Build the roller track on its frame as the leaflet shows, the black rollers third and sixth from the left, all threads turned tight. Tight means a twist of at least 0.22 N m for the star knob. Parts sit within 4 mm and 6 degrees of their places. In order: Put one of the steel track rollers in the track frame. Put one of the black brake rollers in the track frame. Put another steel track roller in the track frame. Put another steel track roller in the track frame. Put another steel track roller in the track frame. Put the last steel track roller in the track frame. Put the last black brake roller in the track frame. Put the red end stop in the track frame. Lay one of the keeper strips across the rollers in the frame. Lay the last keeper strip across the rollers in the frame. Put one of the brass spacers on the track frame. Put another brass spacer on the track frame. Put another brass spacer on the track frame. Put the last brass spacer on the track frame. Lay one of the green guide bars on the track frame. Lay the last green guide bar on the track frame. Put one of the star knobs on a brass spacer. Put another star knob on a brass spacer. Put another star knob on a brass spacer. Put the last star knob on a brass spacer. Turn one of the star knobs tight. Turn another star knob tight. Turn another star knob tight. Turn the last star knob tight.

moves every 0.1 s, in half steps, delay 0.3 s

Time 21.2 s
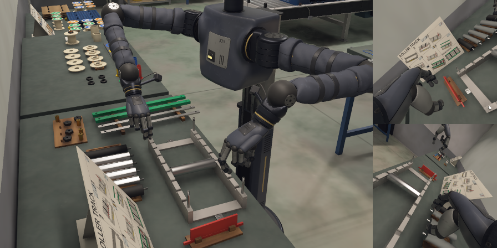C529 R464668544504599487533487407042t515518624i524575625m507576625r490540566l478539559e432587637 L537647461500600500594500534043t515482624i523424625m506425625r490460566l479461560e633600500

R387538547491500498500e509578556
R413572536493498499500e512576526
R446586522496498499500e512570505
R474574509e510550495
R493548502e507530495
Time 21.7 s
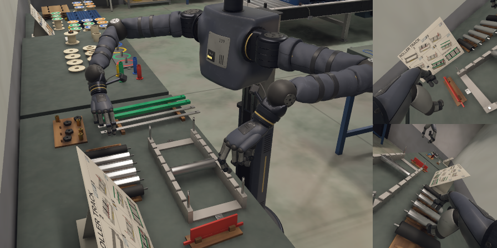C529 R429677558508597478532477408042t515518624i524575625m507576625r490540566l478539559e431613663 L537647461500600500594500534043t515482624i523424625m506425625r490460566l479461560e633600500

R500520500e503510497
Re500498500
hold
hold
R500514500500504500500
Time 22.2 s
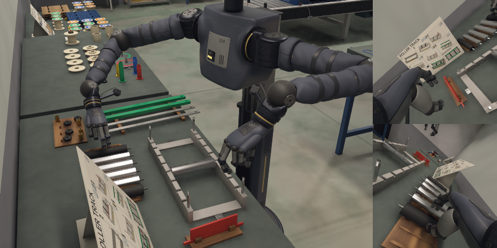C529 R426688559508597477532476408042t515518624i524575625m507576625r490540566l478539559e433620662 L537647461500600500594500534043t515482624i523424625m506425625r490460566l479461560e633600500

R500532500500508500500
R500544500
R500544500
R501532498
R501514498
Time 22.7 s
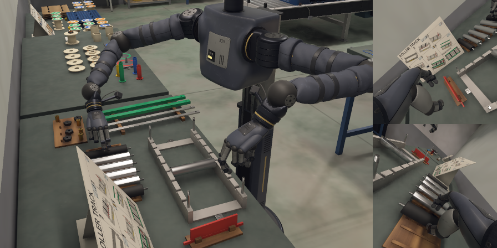C529 R426694559507597477529476407042t515518624i524575625m507576625r490540566l478539559e433623662 L537647461500600500594500534043t515482624i523424625m506425625r490460566l479461560e633600500

hold
hold
Rm500501501
hold
Rt500505500i500495500m500496500
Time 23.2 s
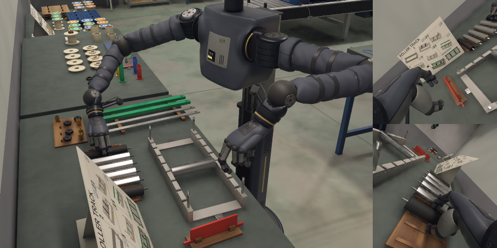C529 R426698559507597477529476407042t515518624i524575625m506575625r490540566l478539559e434626661 L537647461500600500594500534043t515482624i523424625m506425625r490460566l479461560e633600500

Rm500495500
Ri500495500m500495500
Rt500498500i500495500m500495500
Ri500495500m500501500
Rt500504500i499499500m500499500
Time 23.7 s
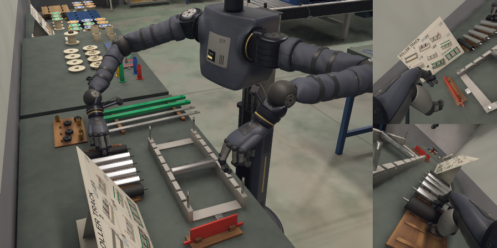C529 R426698559507597477529476407035t515522624i524571625m506571625r490540566l478539559e434626661 L537647461500600500594500534043t515482624i523424625m506425625r490460566l479461560e633600500

Rt500509499i499498499m500497499r500500498l501500498
Rt501512498i499496498m500495498r500500497
R499494502t501509498l501500497
R499470502t501510498i499493499m500494498r500500497e493476505
R500436497i499494499r500500497l500500498e488456508
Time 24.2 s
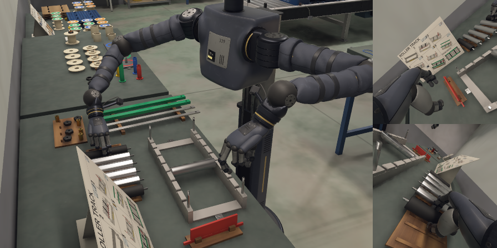C529 R426698559507597477529476407033t515522624i524569625m506570625r490540565l479539558e434626661 L537647461500600500594500534043t515482624i523424625m506425625r490460566l479461560e633600500

R507398492l500500498e485434514
R523378489503500500500r500500497l500500498e485420511
R553386472506500502500e487414494
R585416455509498502500t500511498i500495499m499496499r500501497l500501498e487412460
R607452439511498502500e491416428
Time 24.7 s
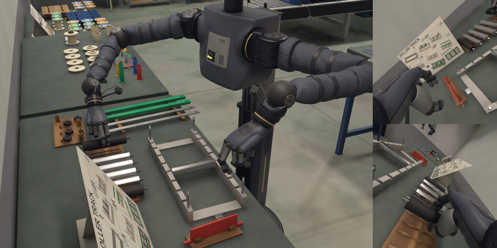C529 R427682558507597477529476407032t515522624i523568625m507569625r490540561l479540555e432618663 L537647461500600500594500534043t515482624i523424625m506425625r490460566l479461560e633600500

R619480431513498503500e500416397 Le501504498
R626494429513498503500m500495499r500501498l500501498
R623498432513500503500
R623494432513500503500
R625498434513498503500r499502499e551464372
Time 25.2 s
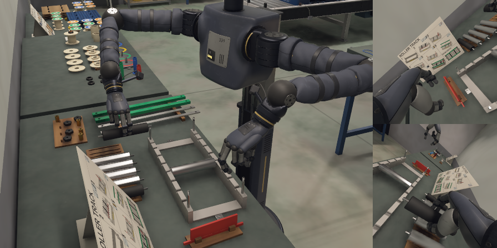C529 R453667544504599487531486406032t515522624i524568625m506569625r490541558l478541552e430594649 L537647461500600500594500534043t515482624i523424625m506425625r490460566l479461560e633600500

R625498434513498503500e543512394
R623498432513500503500e548530396
R620498432512500505500e560530395
R616504434510498504500e558550410
R596530448509498502500e548590427
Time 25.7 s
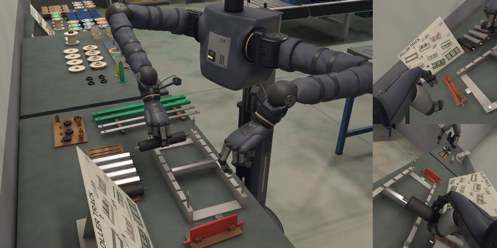C529 R486667527500600500533500406032t515522624i524568625m506569625r490543556l478541551e441582614 L537647461500600500594500534043t515482624i523424625m506425625r490460566l479461560e633600499

R566554464506500502500e535606454 Le500494500
R530562484e519600482
R507558498e505588504
R497532503
hold
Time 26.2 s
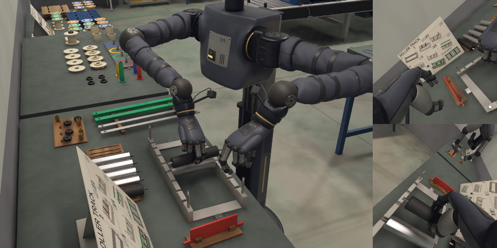C529 R511675513497600509534509406032t515522624i524568625m506569626r490543556l478541551e455600592 L537647461500600500594500534043t515482624i523424625m506425625r490460566l479461560e633599500

hold
hold
R507514504e503526503
R513530506501502498500e507548504
R512538505e509558508
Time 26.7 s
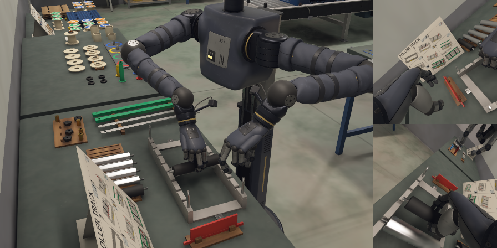C529 R511681513497600508534509406032t515522624i524568625m506569626r490543556l478541551e455612593 L537647461500600500594500534043t515482624i523424625m506425625r490460566l479461560e633600499

R506538502e509556511
R502536501e509554514
R499532502499500502500e511550512
R499518502e506530508
hold
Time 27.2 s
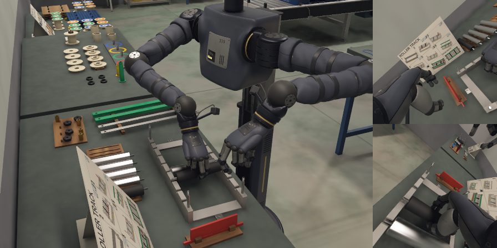C529 R514690514498600509533509406032t514522624i524568625m506569626r490543556l478541551e457623594 L537647461500600500594500534043t515482624i523424625m506425625r490460566l479461560e633600500

hold
R500500500t501508499i499496500m500496499
Rt500503500i500499500m500499500
Rt500499500i500501500m500501500
Rt500498500i500502500m500502500
Rt500497500i500503500m500504500
Rt500497500i500504500
Ri500504500m500504500
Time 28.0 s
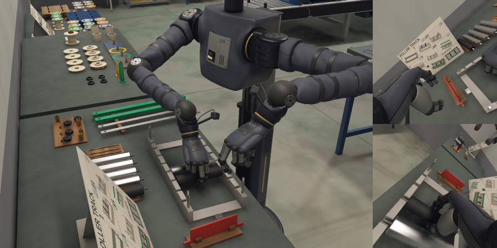C529 R513693514497600508533509406033t515521625i524569626m506570626r490543556l478541551e459630596 L537647461500600500594500534043t515482624i523424625m506425625r490460566l479461560e633600500

Rt500500499r500499502l501498503
Rt500501500r500498506l501498505
hold
Rr500499503
Rr500500502l500500502
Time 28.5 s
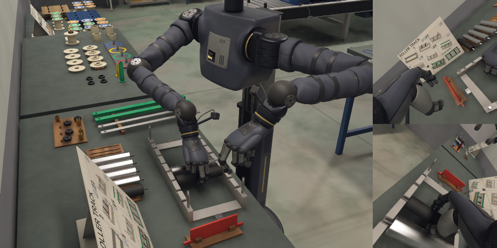C529 R513693514497600508533509406042t515518624i524574626m506575626r490543556l478541551e459630596 L537647461500600500594500534043t515482624i523424625m506425625r490460566l479461560e633600499

Rr500500502
Rl500500502
Rr500500502
R500496500t500499500i500501500m500501500r500500502l501500502
R502472501r500500502e500510506
R499442502e496510510
R482410508498500499500r500499501l500500501e478484513
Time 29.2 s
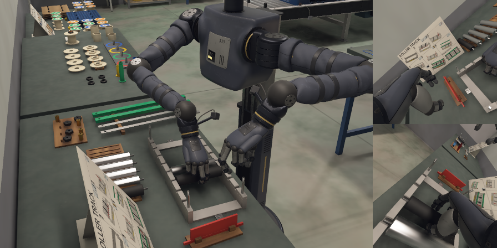C529 R513693514497600508533509406041t515519625i524575626m506575626r490541563l478539558e459630596 L537647461500600500594500534043t515482624i523424625m506425625r490460566l479461560e633600500

R460394515496500499500
R424414532493500496500
R391448546490500496500
R372478552488500495500
R368494554487500494500
